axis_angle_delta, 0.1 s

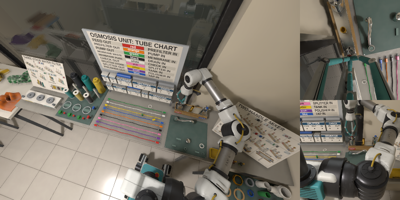R 636 -39 134, 1 1 -100, -79 61 -1, 0, tips 0 -5 198, 4 2 198, -3 2 198. Base. Camera 89 19 975, 48 19 -86, 36 -93 0

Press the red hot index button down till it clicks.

position: 0.2 -0.1 -0.2; rotation: -0.14 0.97 -0.20 0.6; gripper: 2.4; thumb: 0.0 1.7 -0.7; index: -2.2 -1.2 -1.0; middle: 2.2 -1.2 -1.1
base: -0.1 0.0 0.0
